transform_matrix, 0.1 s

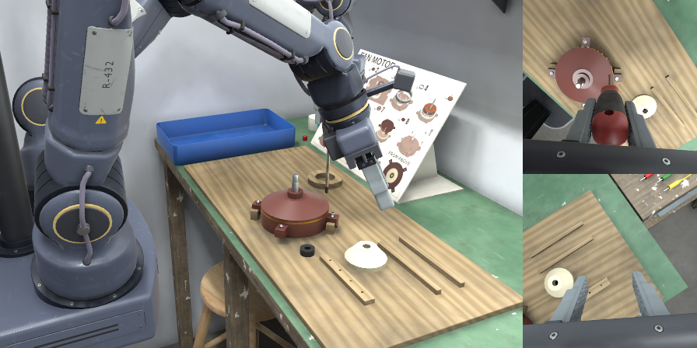R 466 -303 224, 38 -21 -90, -50 -87 0, 52. L 544 -31 244, 0 0 -100, 68 -73 0, 33. Base. Camera 9 -875 568, 38 83 -41, 91 -42 0
right matrix: 0.780 -0.496 0.381 0.466 -0.448 -0.869 -0.213 -0.303 0.437 -0.005 -0.900 0.224; gripper: 0.052
left matrix: 0.732 0.682 -0.001 0.544 0.682 -0.732 -0.001 -0.031 -0.001 0.000 -1.000 0.244; gripper: 0.033
base: 0.000 0.000 0.000

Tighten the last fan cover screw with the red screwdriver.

right matrix: 0.781 -0.495 0.381 0.465 -0.447 -0.869 -0.213 -0.303 0.436 -0.004 -0.900 0.224
left matrix: 0.384 0.923 -0.001 0.543 0.923 -0.384 0.000 -0.049 -0.001 -0.001 -1.000 0.245; gripper: 0.001
